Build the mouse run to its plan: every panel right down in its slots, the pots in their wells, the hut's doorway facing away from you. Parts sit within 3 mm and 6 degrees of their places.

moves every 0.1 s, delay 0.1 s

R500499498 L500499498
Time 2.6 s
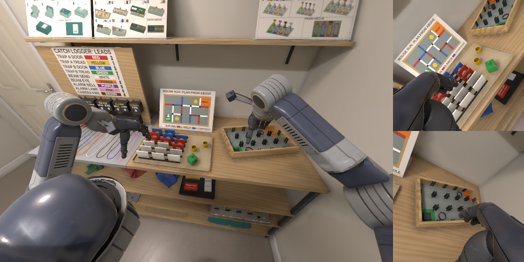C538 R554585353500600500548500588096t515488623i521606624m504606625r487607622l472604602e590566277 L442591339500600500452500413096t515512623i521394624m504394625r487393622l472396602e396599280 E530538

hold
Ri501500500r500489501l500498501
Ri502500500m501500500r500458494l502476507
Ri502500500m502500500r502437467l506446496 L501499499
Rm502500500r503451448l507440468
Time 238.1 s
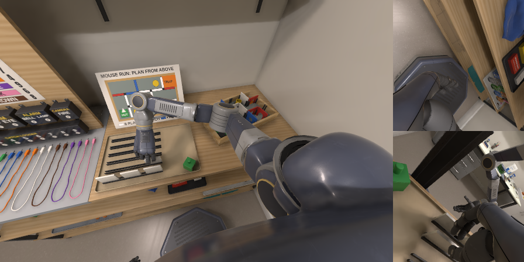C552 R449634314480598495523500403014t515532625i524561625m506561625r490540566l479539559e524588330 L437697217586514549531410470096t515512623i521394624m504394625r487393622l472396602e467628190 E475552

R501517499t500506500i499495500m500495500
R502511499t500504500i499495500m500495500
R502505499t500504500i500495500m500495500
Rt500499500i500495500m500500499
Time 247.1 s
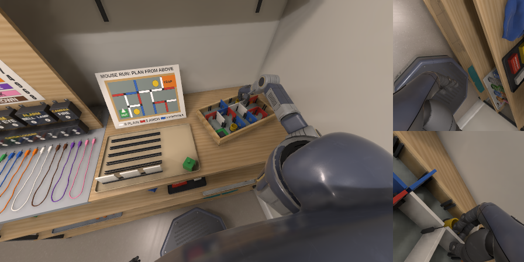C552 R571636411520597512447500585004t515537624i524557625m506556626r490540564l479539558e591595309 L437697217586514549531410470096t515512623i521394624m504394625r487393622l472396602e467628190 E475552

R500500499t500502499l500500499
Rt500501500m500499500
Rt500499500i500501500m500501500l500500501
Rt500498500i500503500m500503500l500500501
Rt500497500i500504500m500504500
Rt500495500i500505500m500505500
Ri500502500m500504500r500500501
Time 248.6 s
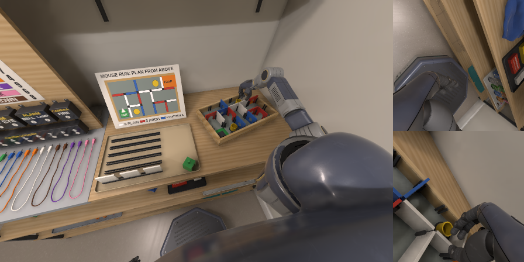C552 R568626409520597513443500582016t515532625i524562626m506562626r490540566l478539559e593591309 L437696217586514549531410471096t515512623i521394624m504394625r487393622l472396602e467628190 E475552

R462499472502482501500
R453500465502477501500e502514485
R450499462502475501500e502512487
R448499461502475501500e499512490
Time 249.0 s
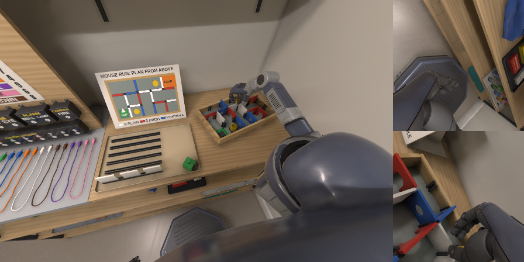C552 R550626396513597522420497560016t515531625i524562626m506562626r490540566l478539559e594597303 L437697217586514549531410470096t515512623i521394624m504394625r487393622l472396602e467628190 E475552

R448499461501475501500e496511494
R448500462501474501500e495509497
R448500462502474501500e493508500
R448500462502474501500e492507503
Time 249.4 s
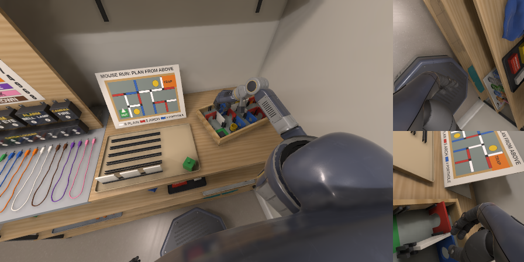C552 R527627379503596528403495526016t515531625i524562626m506562626r490540566l478539559e592602301 L437697217586514549531410470096t515512623i521394624m504394625r487393622l472396602e467628190 E475552

R448499462502474502500e490506507
R448500462501475502500e488505510
R449500462501475501500e486502514
R449499463502475501500e483501517
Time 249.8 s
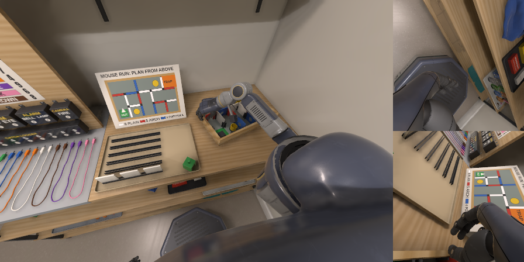C552 R504626362490595529401493487016t515531625i524562626m506562626r490540566l478539559e587603305 L437697217586514549531410470096t515512623i521394624m504394625r487393622l472396602e467628190 E475552

R449499463502474501500e480500520
R449500463502474501500e477499522
R449500463502475502500e473497524
R449499463502475502500e469496524
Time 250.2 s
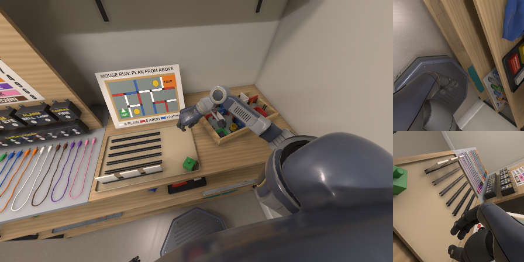C552 R481626346478594525414493450016t515531625i524562626m506562626r490540566l478539559e577603314 L437697217586514549531410470096t515512623i521394624m504394625r487393622l472396602e467628190 E475552

R449499464502475501500e463494525
R449499463502475501500e458493525
R449500463502475501500e454492523
R449500464502475502500e449490520
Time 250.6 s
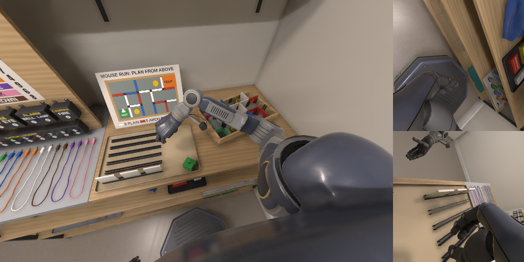C552 R458626329468593518439494421016t515531625i524562626m506562626r490540566l478539559e559599325 L437697217586514549531410470096t515512623i521394624m504394625r487393622l472396602e467628190 E475552

R449499464502475502500e445489515
R449499464502475502500e440487511
R449500464502475501500e436486505
R449500464502475501500e433485498
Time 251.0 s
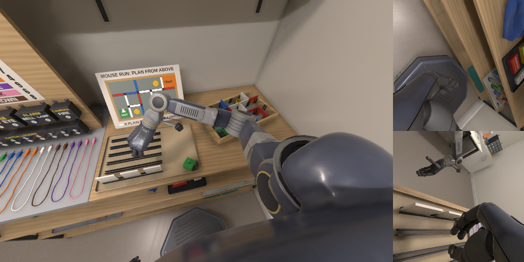C552 R436627313462592507474496404016t515531625i524562626m506562626r490540566l478539559e533594330 L437697217586514549531410470096t515512623i521394624m504394625r487393622l472396602e467628190 E475552

R448499463502475502500e431482490
R449500464502475502500e430480481
R454504467502477502500e434481474
R462509472502481501500
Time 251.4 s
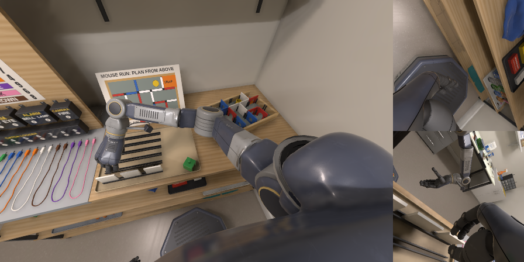C552 R414628297460592494511498401016t515531625i524562626m506562626r490540566l478539559e503585322 L437697217586514549531410470096t515512623i521394624m504394625r487393622l472396602e468628190 E475552

R475511482502488501500
R488510491501494501500
R497506497
hold
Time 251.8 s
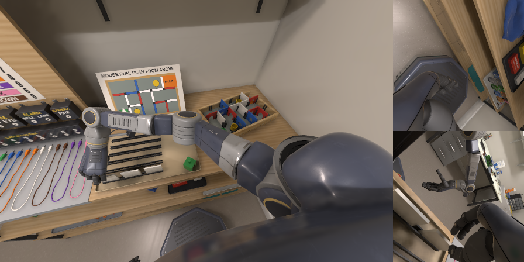C552 R406631292461591490523500403016t515531625i524562626m506562626r490540566l478539559e492583314 L437697217586514549531410470096t515512623i521394624m504394625r487393622l472396602e468628191 E475552

hold
hold
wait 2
R502500500
R503501500
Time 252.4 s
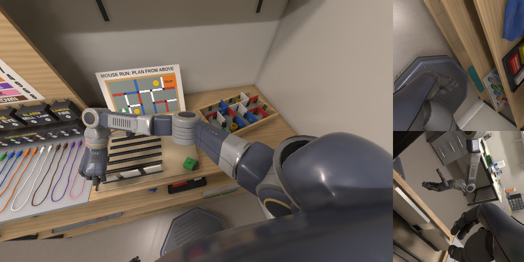C552 R406632292461591491523500403016t515531625i524562626m506562626r490540566l478539559e492583314 L437697217586514549531410470096t515512623i521394624m504394625r487393622l472396602e468628191 E475552

hold
hold
R501499500
hold
R501504499t500506500i500493500m500494500
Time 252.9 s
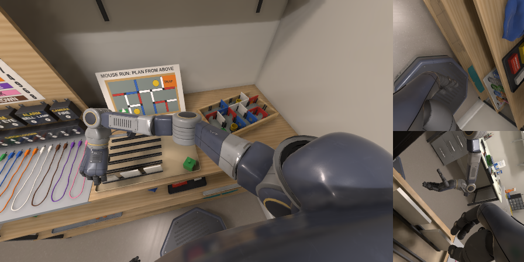C552 R406632292461591491523500403016t515531625i524562626m506562626r490540566l478539559e492583314 L437697217586514549531410470096t515512623i521394624m504394625r487393622l472396602e468628191 E475552

R501514499
R501518500t500506500i500493500m500494500
R501513500t500505499i500493499m500494499
R501507500t500500499i499498499m500494499
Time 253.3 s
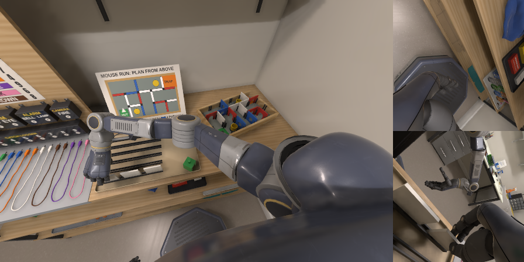C552 R406638292461591491523500403003t515537625i525555626m506555626r490540566l478539559e492585312 L437697217586514549531410470096t515512623i521394624m504394625r487393622l472396602e468628191 E475552

R501504500t501503499i499497499m500499499
Ri499498499r500500499l501500499
Rr500500498
R501495499l500500498
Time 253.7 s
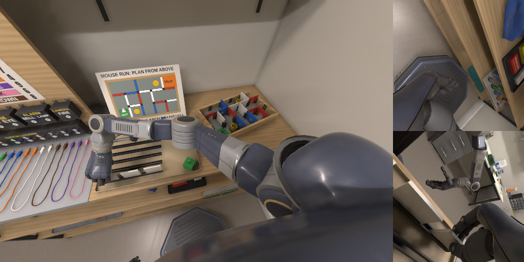C552 R406639292461591491523500403003t515536625i524554626m506555625r490540565l479539559e491586312 L437697217586514549531410470096t515512623i521394624m504394625r487393622l472396602e468628191 E475552

R501487499
R501474500
R502460500e501482509
R506456501e507480513
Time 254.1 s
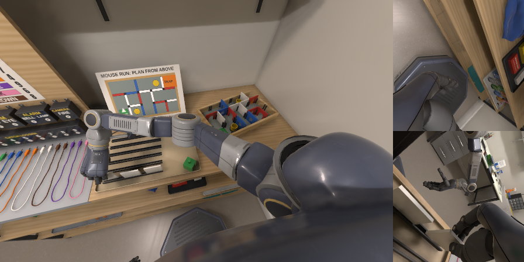C552 R406629292461591491523500403003t515536625i524554626m507555625r490540564l478539557e492582314 L437697217586514549531410470096t515512623i521394624m504394625r487393622l472396602e468628190 E475552

R513465504500502500500e514489516
R525479511500507500500
R539490518500511500500
R551497523500513500500
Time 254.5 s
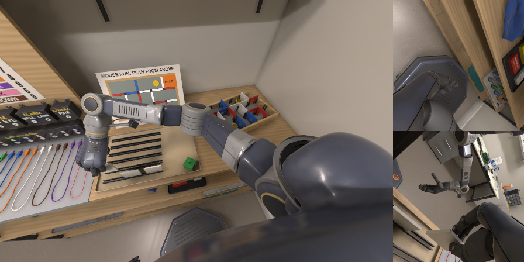C552 R419618299460591496511501401003t515536625i524554626m507555625r490540564l478539557e505582324 L437697217586514549531410470096t515512623i521394624m504394625r487393622l472396602e468628191 E475552

R557499525500514500500e565519522
R558500525499515500500e567518515
R558500525499515500500e567516508
R558500525500515500500e565515500
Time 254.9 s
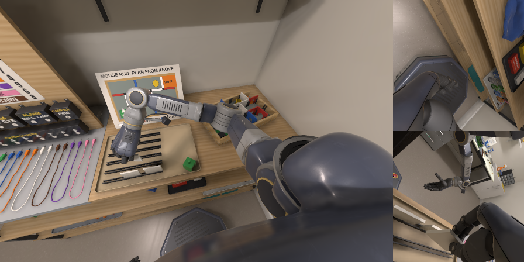C552 R444618311459591505487500401003t515536625i524554626m507555625r490540564l478539557e534590332 L437697217586514549531410470096t515512623i521394624m504394625r487393622l472396602e467628190 E475552

R558499525500515499500e563514493
R558500526500515499500e560512488
R558500526500515499500e557511483
R558500526500515499500e555511477
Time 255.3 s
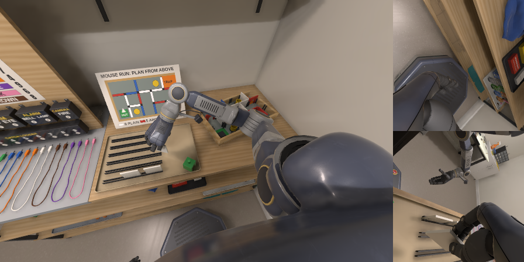C552 R466618322461591514467500406003t515536625i524554626m507555625r490540564l478539557e561596327 L437697217586514549531410470096t515512623i521394624m504394625r487393622l472396602e467628190 E475552

R558500526500515500500e550509473
R557500527500516500500e545507471
R557500527500516499500e539506470
R557500526500515499500e534504469
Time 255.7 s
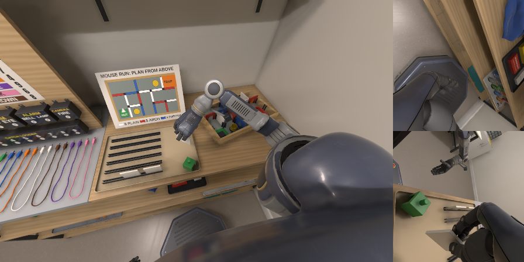C552 R491618334465591523445500416003t515536625i524554626m507555625r490540564l478539557e581600314 L437696217586514549531410470096t515512623i521394624m504394625r487393622l472396602e467628190 E475552

R557500526500515499500e529502470
R557499526500515499500e525501472
R556499526500515500500e522499474
R556499526500516500500e518498477
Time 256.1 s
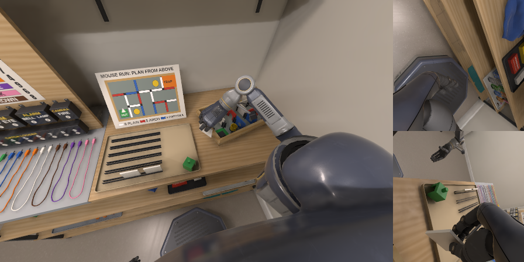C552 R516618347471591530428500431003t515536625i524554626m507555625r490540564l478539557e593601301 L437697217586514549531410470096t515512623i521394624m504394625r487393622l472396602e467628191 E475552

R556500526500516499500e515496480
R552500524500514499500e512495485
R543499520500512499500e509495490
R530502514500508499500e506498493
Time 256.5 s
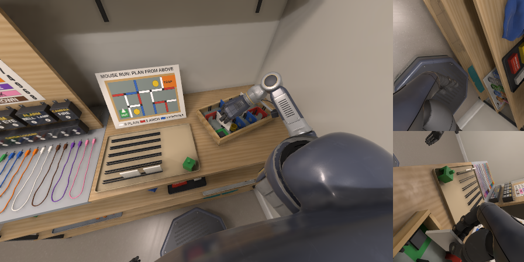C552 R538619358478591535414499448003t515536625i524554626m507555625r490540564l478539557e598600294 L437697217586514549531410470096t515512623i521394624m504394625r487393622l472396602e467628191 E475552

R516508507500504499500e502502495
R506512502500502500500e499505495
R501512500
R499509499
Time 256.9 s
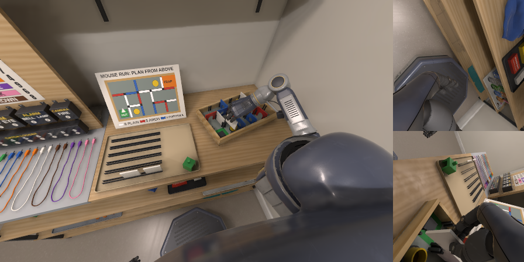C552 R543623361480591535412499452003t515536625i524554626m507555625r490540564l478539557e598601292 L437697217586514549531410471096t515512623i521394624m504394625r487393622l472396602e467628191 E475552

R499503499501500499500
R499500499
hold
hold
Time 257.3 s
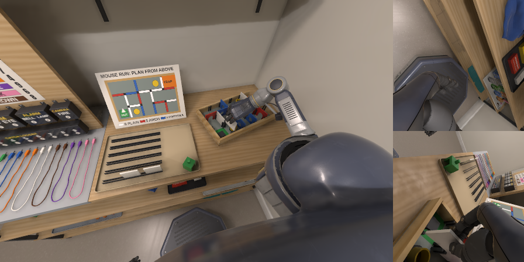C552 R543624361481591536412500452003t515536625i524554626m507555625r490540564l478539557e598602292 L437697217586514549531410470096t515512623i521394624m504394625r487393622l472396602e467628191 E475552

hold
hold
R498499498
hold
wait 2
